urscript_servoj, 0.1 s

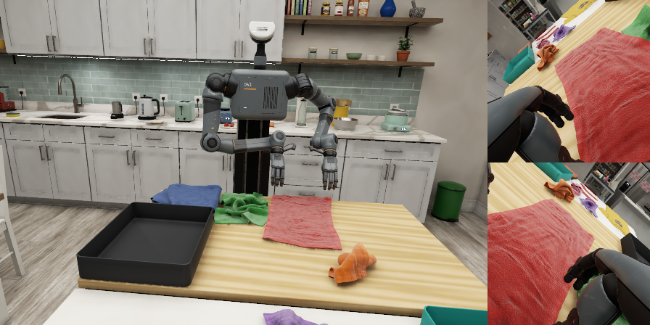R joints 14 11 -97 106 -23 -105 106, 233 95 880, -1 0 -100, 98 -17 -1, 60, tips 16 9 124, 27 85 125, 6 85 125, -16 85 121. L joints -51 54 -13 133 7 -31 32, 291 315 884, 0 1 -100, -98 19 1, 60, tips 16 -9 123, 27 -85 125, 6 -85 125, -16 -85 121. Torso joints 790. Base. Camera 1638 -246 1388, -95 11 -28, 10 99 3
servoj([0.2473, 0.1942, -1.6855, 1.8513, -0.3971, -1.8348, 1.8459]) # right
rq_move(96) # right
set_thumb([0.016, 0.009, 0.124]) # right
set_index([0.027, 0.085, 0.125]) # right
set_middle([0.006, 0.085, 0.125]) # right
set_ring([-0.016, 0.085, 0.121]) # right
servoj([-0.8946, 0.9495, -0.2202, 2.3131, 0.1199, -0.5378, 0.5590]) # left
rq_move(96) # left
set_thumb([0.016, -0.009, 0.123]) # left
set_index([0.027, -0.085, 0.125]) # left
set_middle([0.006, -0.085, 0.125]) # left
set_ring([-0.016, -0.085, 0.121]) # left
set_torso([0.790])
set_base([0.000, 0.000, 0.0000])

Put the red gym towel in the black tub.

servoj([0.2485, 0.1943, -1.6750, 1.8472, -0.3937, -1.8321, 1.8460]) # right
rq_move(95) # right
set_thumb([0.016, 0.008, 0.124]) # right
set_middle([0.006, 0.084, 0.125]) # right
servoj([-0.8712, 0.9571, -0.2310, 2.3076, 0.1283, -0.5450, 0.5577]) # left
set_thumb([0.016, -0.008, 0.123]) # left
set_base([0.000, 0.000, 0.0003])
